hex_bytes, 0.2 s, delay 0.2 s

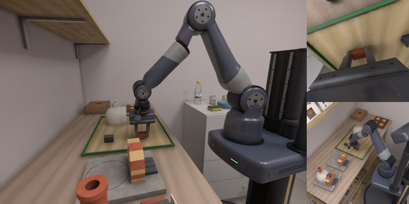R -57 302 643, -4 98 21, -98 0 -17, 39. Base. Camera 335, 0 22 98, 100 1 0

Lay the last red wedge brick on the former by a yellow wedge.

9A48736708069177DFB20800800800
